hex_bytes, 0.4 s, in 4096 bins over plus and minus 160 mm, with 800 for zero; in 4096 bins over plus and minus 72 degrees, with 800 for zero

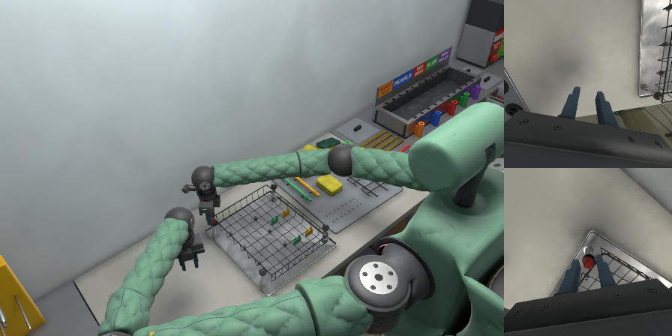R -236 1261 1165, 0 100 0, 11 0 99, 30. L -275 1173 884, -1 100 0, 97 1 24, 30. Base. Camera 2171, -4 66 75, 100 6 0

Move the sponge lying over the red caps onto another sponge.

630A4D5A68258097AD1F98028027FF800800800BAE8007FF7FF
